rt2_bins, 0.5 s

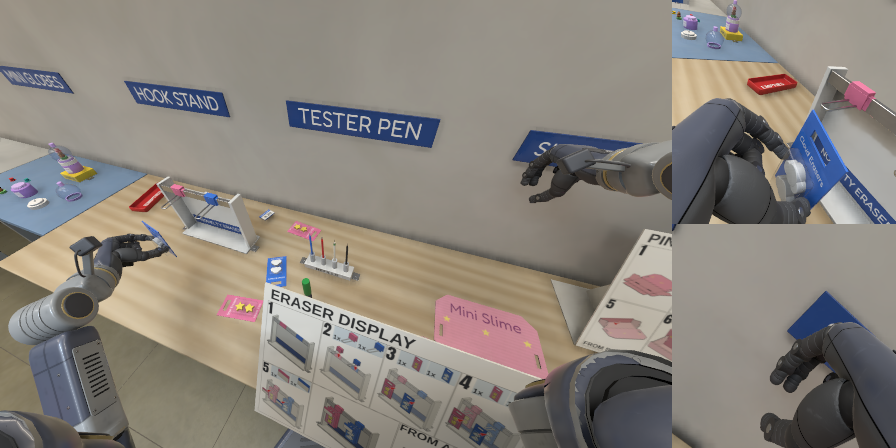R 453 -442 321, 32 -8 -94, 91 -23 33, 27, tips 16 26 124, 23 67 126, 7 67 125, -10 40 66, -21 39 59. L 510 419 160, 72 -39 -57, -56 -82 -14, 25, tips 15 -19 124, 16 -73 126, 6 -45 63, -10 -43 56, -22 -42 51. Base. Camera 113 -7 597, 70 -6 -71, -8 -100 0

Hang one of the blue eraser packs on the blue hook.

0 128 127 128 128 128 128 185 128 128 128 128 128 128 128 128 128 128 128 128 128 128 128 155 76 108 98 128 159 229 128 128 128 128 128 128 128 128 128 128 128 128 128 128 128 128 128 128
